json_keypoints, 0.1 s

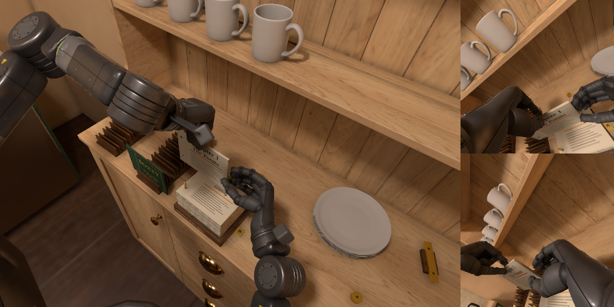R 480 -32 210, -17 98 1, 98 17 -2, 18, tips 16 30 124, 21 64 125, 4 64 125, -12 64 121, -28 66 109. L 466 50 265, 9 3 -100, -96 -27 -9, 0, tips 15 -40 124, 16 -54 126, 7 -45 63, -10 -43 56, -22 -42 51. Base. Camera 219 -300 726, 45 47 -76, 75 -66 3
{"right": {"points": [501.3, -150.5, 209.3, 461.5, -35.7, 210.5, 499.4, -29.0, 209.8], "thumb": [15.5, 30.2, 124.1], "index": [20.9, 63.7, 124.9], "middle": [3.8, 63.6, 125.2], "ring": [-12.5, 64.2, 121.4], "little": [-27.9, 66.3, 109.0]}, "left": {"points": [455.9, 46.0, 384.2, 456.8, 47.2, 263.8, 476.0, 52.7, 265.7], "thumb": [15.0, -40.0, 124.3], "index": [16.2, -54.4, 125.7], "middle": [6.7, -44.7, 62.9], "ring": [-10.3, -42.8, 55.8], "little": [-22.0, -42.0, 51.1]}, "base": [0.0, 0.0, 0.000]}

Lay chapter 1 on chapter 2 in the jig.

{"right": {"points": [498.9, -135.8, 207.8, 461.4, -20.6, 209.7, 495.1, -14.6, 208.6], "thumb": [14.6, 33.2, 124.1], "index": [20.9, 61.7, 124.9], "middle": [3.8, 59.6, 125.2], "ring": [-12.5, 60.7, 121.4], "little": [-27.9, 62.3, 108.9]}, "left": {"points": [455.9, 46.0, 384.4, 456.9, 47.3, 264.0, 476.0, 52.8, 265.9], "thumb": [18.3, -54.1, 119.3], "index": [19.0, -40.1, 120.4], "middle": [6.6, -44.6, 62.7], "ring": [-10.6, -42.2, 56.2], "little": [-21.6, -42.0, 51.3]}, "base": [0.0, 0.1, 0.000]}
